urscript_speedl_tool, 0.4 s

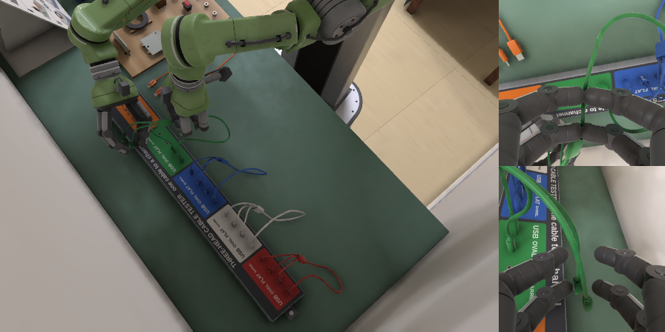R -202 907 393, 28 58 -76, -80 -29 -52, 23, tips 19 -19 147, 18 19 147, -18 17 146, -18 -17 146. L -82 841 423, -10 99 -5, 45 0 -89, 0, tips 18 8 131, 18 -5 131, -18 -6 131, -18 7 131. Base. Camera 980, 6 93 36, 100 -6 0

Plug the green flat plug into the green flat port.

speedl(in_tool([0.003, -0.008, 0.007, 0.05, 0.00, -0.01]), a=5) # right
rq_move(240) # right
set_thumb([0.000, 0.014, 0.000]) # right
set_index([0.000, -0.014, 0.000]) # right
set_middle([0.000, -0.010, 0.000]) # right
set_ring([0.000, 0.008, 0.000]) # right
speedl(in_tool([0.000, 0.000, 0.000, 0.00, 0.00, 0.00]), a=5) # left
rq_move(255) # left
set_thumb([0.000, 0.000, 0.000]) # left
set_index([0.000, 0.000, 0.000]) # left
set_middle([0.000, 0.000, 0.000]) # left
set_ring([0.000, 0.000, 0.000]) # left
set_base([0.000, 0.000, 0.000])
